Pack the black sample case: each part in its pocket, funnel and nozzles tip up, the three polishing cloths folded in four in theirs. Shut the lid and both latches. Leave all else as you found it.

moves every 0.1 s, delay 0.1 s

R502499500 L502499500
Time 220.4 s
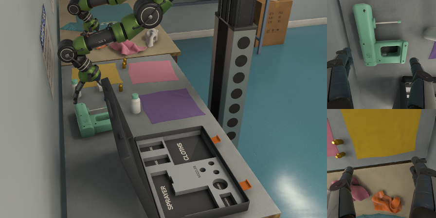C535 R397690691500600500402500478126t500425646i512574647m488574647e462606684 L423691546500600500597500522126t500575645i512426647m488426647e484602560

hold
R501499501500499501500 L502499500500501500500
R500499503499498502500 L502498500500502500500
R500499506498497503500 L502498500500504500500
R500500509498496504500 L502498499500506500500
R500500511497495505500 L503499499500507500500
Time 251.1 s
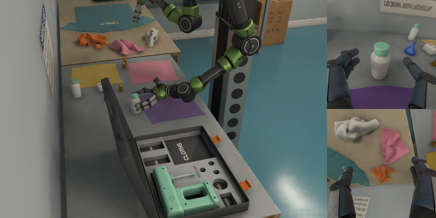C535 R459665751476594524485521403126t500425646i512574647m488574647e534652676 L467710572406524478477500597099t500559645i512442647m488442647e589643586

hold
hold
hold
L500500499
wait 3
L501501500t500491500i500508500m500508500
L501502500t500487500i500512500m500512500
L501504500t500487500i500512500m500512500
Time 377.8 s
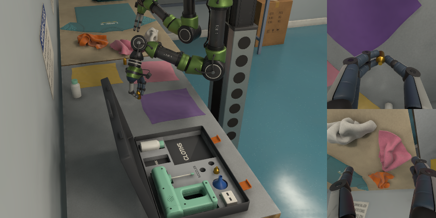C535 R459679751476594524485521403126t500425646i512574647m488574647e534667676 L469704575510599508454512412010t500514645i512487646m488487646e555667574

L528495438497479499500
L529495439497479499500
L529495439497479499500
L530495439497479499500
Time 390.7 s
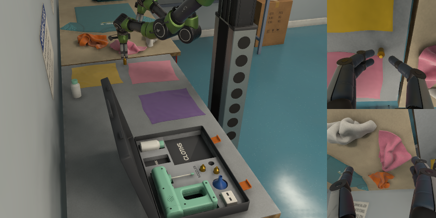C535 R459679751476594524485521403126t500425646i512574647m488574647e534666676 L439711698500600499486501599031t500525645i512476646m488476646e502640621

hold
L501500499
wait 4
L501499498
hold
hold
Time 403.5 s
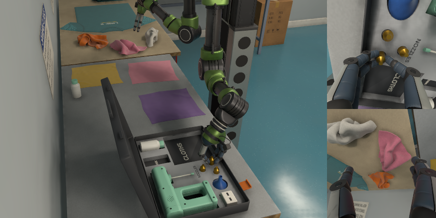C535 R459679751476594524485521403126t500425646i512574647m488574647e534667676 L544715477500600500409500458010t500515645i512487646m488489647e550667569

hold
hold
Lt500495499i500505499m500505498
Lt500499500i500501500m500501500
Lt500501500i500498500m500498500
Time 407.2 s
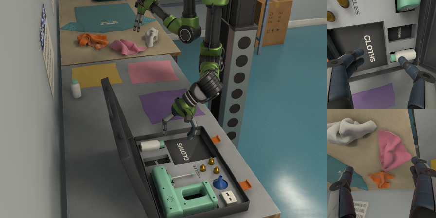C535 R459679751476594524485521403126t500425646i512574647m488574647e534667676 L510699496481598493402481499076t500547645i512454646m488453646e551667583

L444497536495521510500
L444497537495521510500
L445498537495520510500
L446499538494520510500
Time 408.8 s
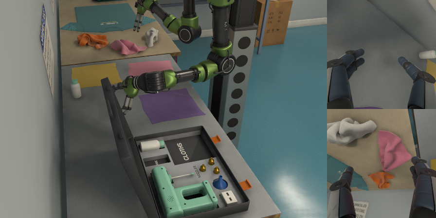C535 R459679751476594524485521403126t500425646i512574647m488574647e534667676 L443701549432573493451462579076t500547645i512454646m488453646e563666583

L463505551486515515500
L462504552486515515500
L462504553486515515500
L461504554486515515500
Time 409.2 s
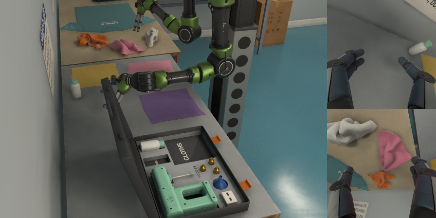C535 R459679751476594524485521403126t500425646i512574647m488574647e534667676 L430702565421561495471469591076t500547645i512454646m488453646e562666579

L461503554486514514500
L461503554486514513500
L461503554486514513500
L461503553486514513500
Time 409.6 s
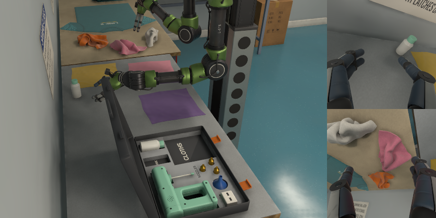C535 R459679751476594524485521403126t500425646i512574647m488574647e534667676 L417703582412548499489482598076t500547645i512454646m488453646e555667575

L462504550487513512500
L465505545489511511500
L467507537491509510500
L471510528494507509500
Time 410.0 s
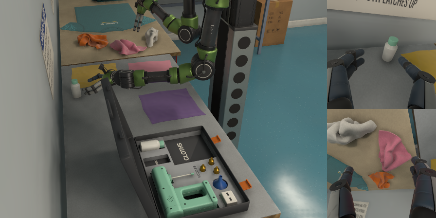C535 R458679751476594524485521403126t500425646i512574647m488574647e534667676 L405704598407537505504495600076t500547645i512454646m488453646e542667575

L473513518497504508500
L477515511499502507500
L481514505500501506500
L485512502500501505500
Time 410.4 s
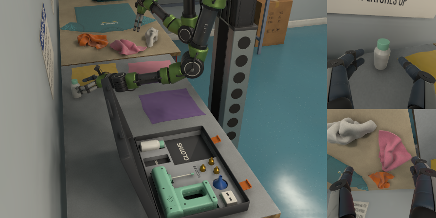C535 R459679751476594524485521403126t500425646i512574647m488574647e534667676 L396709604404528508508500600076t500547645i512454646m488453646e531665576

L489509501500500504500
L493506500
hold
hold
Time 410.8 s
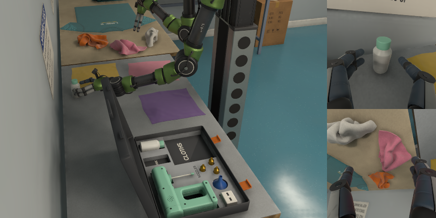C535 R459679751476594524485521403126t500425646i512574647m488574647e534666676 L392712604403524508509500600076t500547645i512454646m488453646e524664576

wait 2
L500500500t500497500i500503500m500503500
L499500500t500489500i500511500m500511500
L497501501t500497500i500503500m500503500
L496502501500501500500t500498500i500502500m500502500
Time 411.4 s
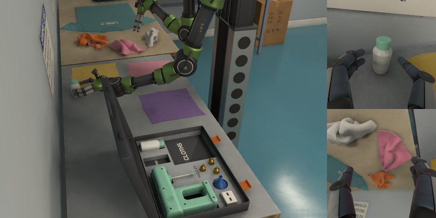C535 R459679751476594524485521403126t500425646i512574647m488574647e534666676 L392712604403524508509500600069t500544645i512457646m488457646e523663576

L496503501t500499500i500501500m500501500
L496502500t500494500i500504500m500505500
Lt500497500i500503500m500503500
Li500501500m500501500
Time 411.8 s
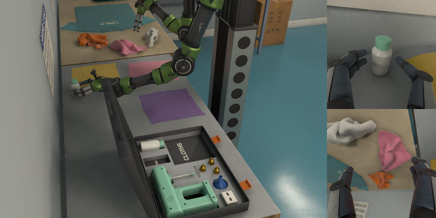C535 R459679751476594524485521403126t500425646i512574647m488574647e534666676 L390713605403524509509500600062t500540646i512461646m488461646e520662576

Lt500495499i500505500m500504500
Lt500498500i500503500m500503500
Lt500496500i500503500m500503500
Lt500501500i500501500m500501500
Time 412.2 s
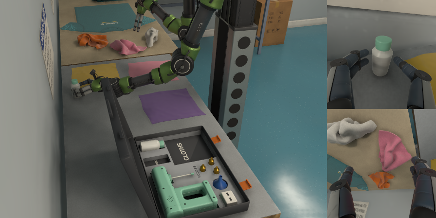C535 R459679751476594524485521403126t500425646i512574647m488574647e534666676 L390713605403524509509500600054t500535645i512465647m488464646e520662576

Lt500501500i500500501
Li500499500
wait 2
L502499499
hold
Li500501500
hold
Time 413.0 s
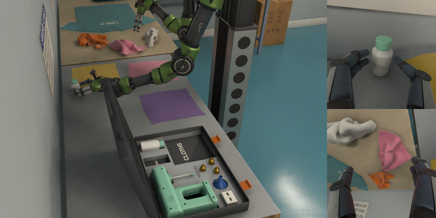C535 R459679751476594524485521403126t500425646i512574647m488574647e534666676 L390713605403524509509500600054t500536645i512464647m488465646e520662576

hold
Lt500495500i500505500m500505500
hold
Lt500495500i500505500m500505500
Lt500495500i500505500m500505500
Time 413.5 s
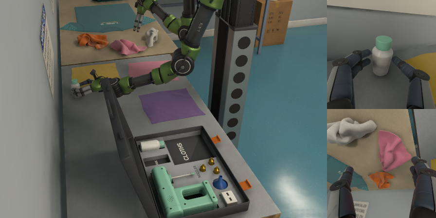C535 R459679751476594524485521403126t500425646i512574647m488574647e534666676 L390713605403524509509500600046t500532645i512469647m488469647e520662576

Lt500495500i500505500m500505500
Lt500495500i500505500m500505500
Lt500501500i500500499m500501500
Lt500492498i500506498m500506499
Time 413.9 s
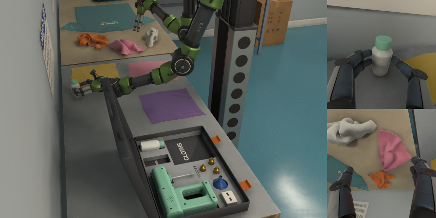C535 R459679751476594524485521403126t500425646i512574647m488574647e534666676 L390713605403524509509500600040t500529646i512472647m488472647e520662576

Lt500484495i500513497m500512497
Lt500477492i500517495m500516495
Lm500516495
Li500518495m500517495
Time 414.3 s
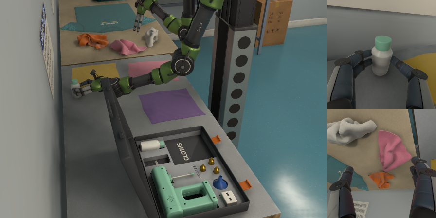C535 R459679751476594524485521403126t500425646i512574647m488574647e534666676 L390713605403524509509500600037t500527645i512472646m488473646e520662576

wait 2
L501498500
L502496500
L504492499
L506488499500500501500
L509483497
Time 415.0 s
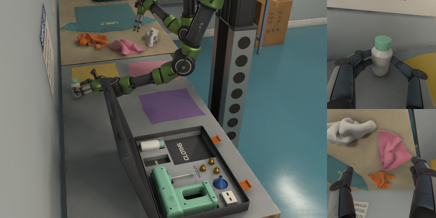C535 R458679751476594524485521403126t500425646i512574647m488574647e534666676 L390712605403525509509500600037t500527645i512472646m488473646e521663576

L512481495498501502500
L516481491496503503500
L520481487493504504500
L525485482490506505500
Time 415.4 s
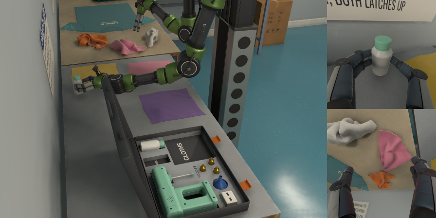C535 R459679751476594524485521403126t500425646i512574647m488574647e534666676 L394706603403523510511503599037t500527645i512472646m488473646e527664576

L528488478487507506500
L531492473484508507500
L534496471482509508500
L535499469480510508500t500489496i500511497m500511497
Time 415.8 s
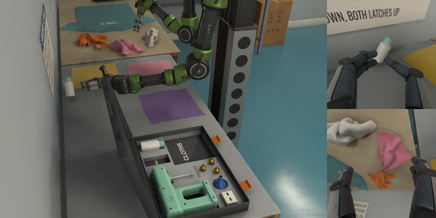C535 R459679751476594524485521403126t500425646i512574647m488574647e534666676 L403702596403518515518518597007t500510639i512486643m488486643e536666574

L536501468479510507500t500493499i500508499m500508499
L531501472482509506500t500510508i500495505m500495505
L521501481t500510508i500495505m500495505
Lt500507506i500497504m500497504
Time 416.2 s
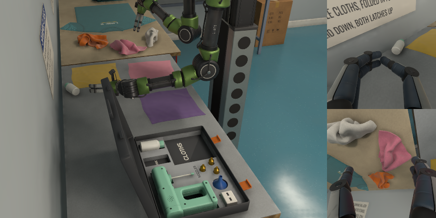C535 R459679751476594524485521403126t500425646i512574647m488574647e534666676 L413703587404515522526540588002t500509642i512490644m488490644e545667574

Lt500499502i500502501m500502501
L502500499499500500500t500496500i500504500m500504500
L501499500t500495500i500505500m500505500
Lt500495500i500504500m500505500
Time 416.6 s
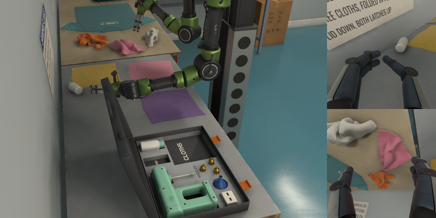C535 R458679751476594524485521403126t500425646i512574647m488574647e534667676 L415703585404515522527543586003t500510645i512490646m488491646e546667574

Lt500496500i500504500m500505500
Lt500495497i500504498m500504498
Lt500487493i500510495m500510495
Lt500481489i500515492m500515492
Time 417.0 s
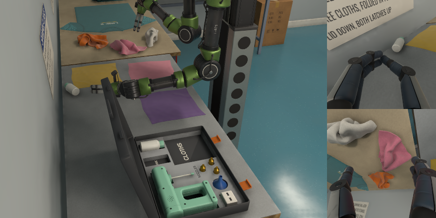C535 R459679751476594524485521403126t500425646i512574647m488574647e534667676 L415703586404515522527543586000t500505644i512495646m488496646e547667574

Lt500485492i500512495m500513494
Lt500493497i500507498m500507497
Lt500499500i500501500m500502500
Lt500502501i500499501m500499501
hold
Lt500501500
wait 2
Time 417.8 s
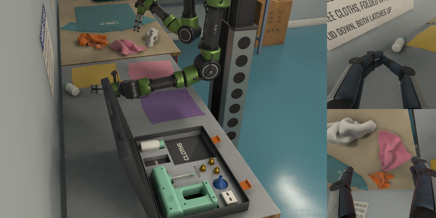C535 R459679751476594524485521403126t500425646i512574647m488574647e534667676 L415703586404515522527543586000t500504644i512496646m488496646e546667574

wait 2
Lt500499500
Lm500501499
hold
Lt500499500
Lm500501500
hold
L501500500499501501500t500506501i500494501m500494501
L501499501498502501500t500520502i500480501m500480501
L501499502495503502500t500528502i500473501m500475501
L500498503493505502500t500526500i500475500m500474500
L499498504490507504500
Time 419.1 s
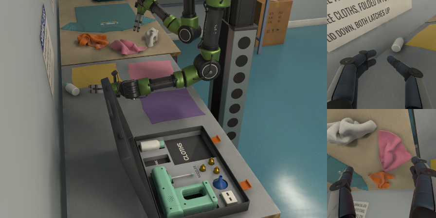C535 R459679751476594524485521403126t500425646i512574647m488574647e534667676 L415703586404515524528546584033t500526646i512476647m488477647e546667574

L498498506487509505500i500492499
L498498507485511506500
L497498508482512506500
L496498508481513506500
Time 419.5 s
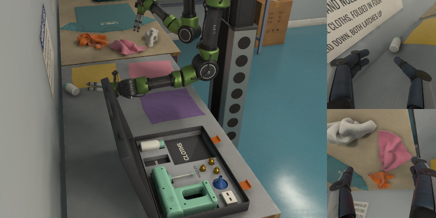C535 R459679751476594524485521403126t500425646i512574647m488574647e534667676 L414702588406514532533559574056t500537645i512464647m488464647e544667573

L495498508481514507500
L495498508481514507500
L494498508481514507500
L494498508480514506500
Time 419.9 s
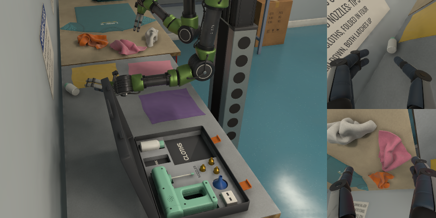C535 R459679751476594524485521403126t500425646i512574647m488574647e534667676 L412702591411515542538575554056t500537645i512464646m488464647e540667573

L494498508480514506500
L494498508481514506500
L494499507481514506500
L493499507481514506500
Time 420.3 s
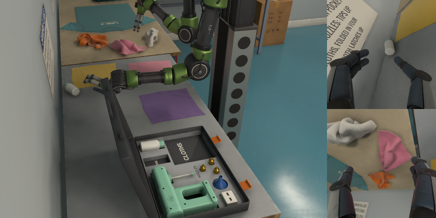C535 R459679751476594524485521403126t500425646i512574647m488574647e534666676 L410702594417519552539587530056t500537645i512464646m488464647e535666572

L494499507481515506500
L493499507481515506500
L493499507481515506500
L493500507481515506500
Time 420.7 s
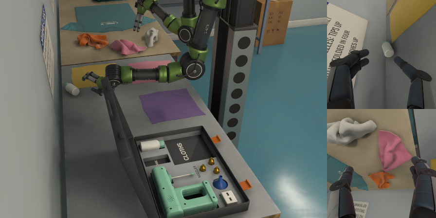C535 R459679751476594524485521403126t500425646i512574647m488574647e534666676 L408702596425526560536593505056t500537645i512464646m488464647e530665572

L493499507480514506500
L493500507480514505500
L492499507480514505500
L492500507481515505500
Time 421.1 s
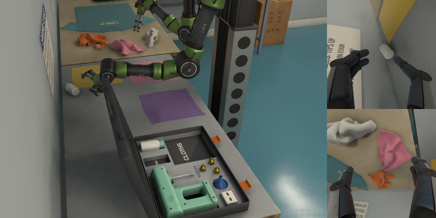C535 R459679751476594524485521403126t500425646i512574647m488574647e534666676 L406702599433536565529593479056t500537645i512464646m488464647e525664572

L492499507481515505500
L493500506481515505500
L492499506481515505500
L493499506481515505500
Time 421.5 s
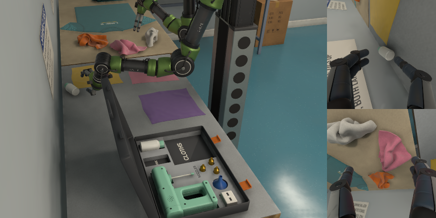C535 R459679751476594524485521403126t500425646i512574647m488574647e534666676 L403703601442546567519588456056t500537645i512464646m488464647e519662573

L492499506481515505500
L493499507481515505500
L492499507480515505500
L492499507480515505500
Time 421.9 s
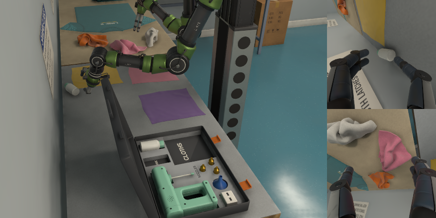C535 R459679751476594524485521403126t500425646i512574647m488574647e534666676 L400703603451557565505577436056t500537645i512464646m488464647e514660575

L492499507480515504500
L492498506481515504500
L492499506481515504500
L492498506481515504500
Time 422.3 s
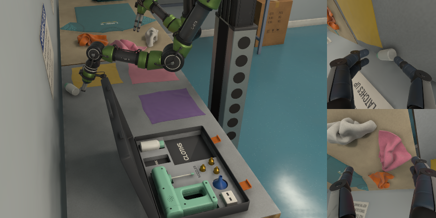C535 R459679751476594524485521403126t500425646i512574647m488574647e534666676 L398703605458569559490561422056t500537645i512464646m488464647e509658578

L492499506481515504500
L492498507481515504500
L492498507481515504500
L492498507481515504500
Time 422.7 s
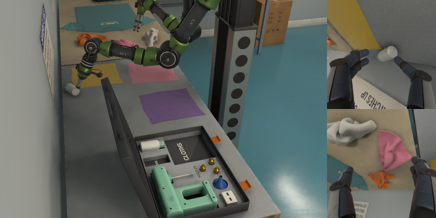C535 R459679751476594524485521403126t500425646i512574647m488574647e534666676 L395703607465579550474543414056t500537645i512464646m488464647e505656581

L492498507480515504500
L492498507480515504500
L492497507481515504500
L492498506481515504500
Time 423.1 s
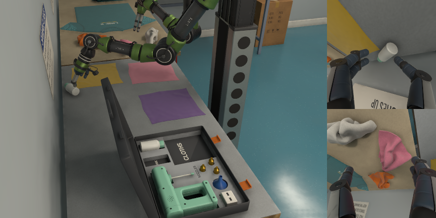C535 R459679751476594524485521403126t500425646i512574647m488574647e534666676 L392703609469587537458523412056t500537645i512464646m488464647e502653584

L492498506481515503500
L492497507481516503500
L492497507481515503500
L491498506481515503500
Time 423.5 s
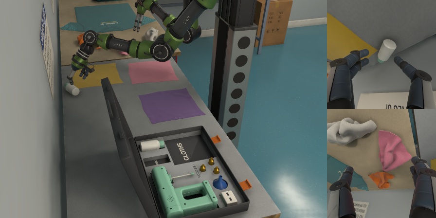C535 R459679751476594524485521403126t500425646i512574647m488574647e534666676 L389703611472593523443503418056t500537645i512464646m488464647e499651588

L491501506482514503500
L492505505485512502500
L492508505488510502500
L492512503491507502500
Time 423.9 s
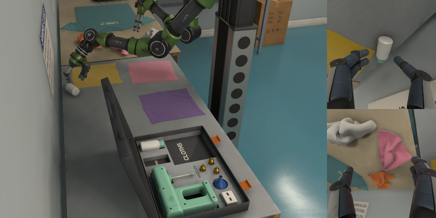C535 R459679751476594524485521403126t500425646i512574647m488574647e534666676 L386704612472596510431487429056t500537645i512464646m488464647e496649592

L493514502494505501500
L494514502496503501500
L496514501
L497511500
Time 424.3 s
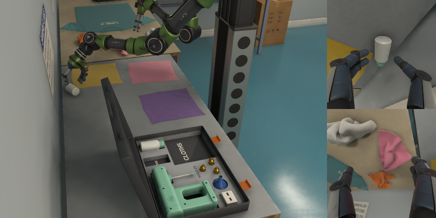C535 R458679751476594524485521403126t500425646i512574647m488574647e534666676 L383708613472596504428481434056t500537645i512464646m488464647e493646594

L498508500
hold
hold
hold
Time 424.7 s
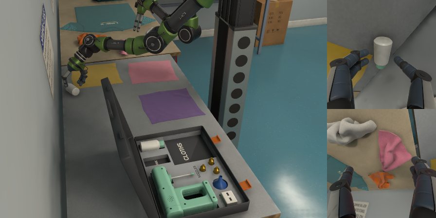C535 R459679751476594524485521403126t500425646i512574647m488574647e534666676 L383711613471596504427481434056t500537645i512464646m488464647e492644595

hold
L501500499t500498500i500502500m500503500
L501502499t500494499i500504499m500504499
L500504499t500498500i500502500m500502500
L499506499t500492499i500506499m500506499
L498507499t500501501i500500501m500500501
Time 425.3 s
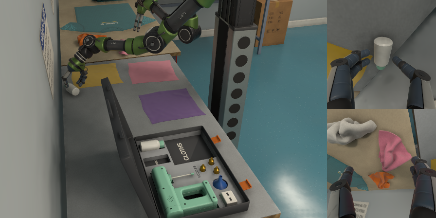C535 R459679751476594524485521403126t500425646i512574647m488574647e534666676 L382712613471596504427481434050t500534645i512467646m488467646e491644595

L498508499m500499500
L498509499
L498510499t500502500i500499500
L498509499500499500500
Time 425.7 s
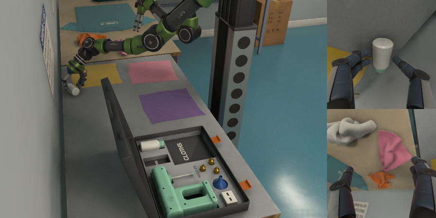C535 R458679751476594524485521403126t500425646i512574647m488574647e534666676 L381715613471596504427481434050t500534646i512467647m488467646e489642595

L498508499
L499507499
L499505500
hold
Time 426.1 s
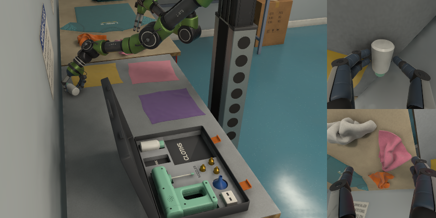C535 R458679751476594524485521403126t500425646i512574647m488574647e534666676 L380718613471596504428481433051t500535646i512467647m488467646e487640596

hold
hold
L502499499
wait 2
Lt500496500i500504500m500504500
Lt500495500i500505500m500505500
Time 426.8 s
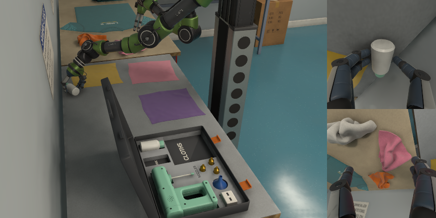C535 R459679751476594524485521403126t500425646i512574647m488574647e534666676 L380719613471596504428481433051t500535646i512467647m488467646e486639596

Lt500495500i500505500
Lt500495500i500505500m500505500
Lt500495500i500505500m500505500
Lt500499500i500501500m500500501
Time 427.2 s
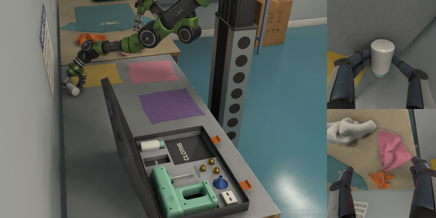C535 R459679751476594524485521403126t500425646i512574647m488574647e534666676 L380719613471596504428481433041t500529646i512472647m488472647e486639596

Lt500493498i500505499m500504499
Lt500486495i500510497m500510497
Lt500482494i500514496m500514496
Li500514496
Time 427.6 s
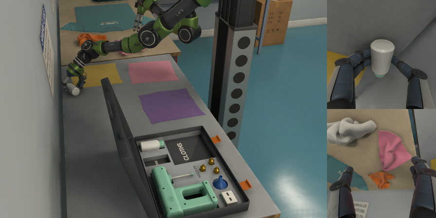C535 R459679751476594524485521403126t500425646i512574647m488574647e534666676 L380719613471596504428481433038t500527645i512472647m488472647e486639596

Li500515496m500514496
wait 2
L501498499
L502497499
L502494499
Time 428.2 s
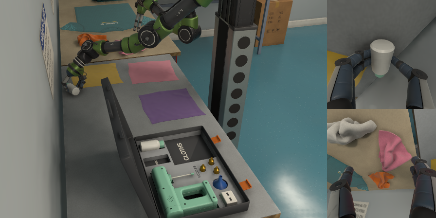C535 R459679751476594524485521403126t500425646i512574647m488574647e534666676 L380719613471596504428481433038t500527645i512472647m488472646e486639596

L504492499
L504490498501500501500
L505488497
L507486496
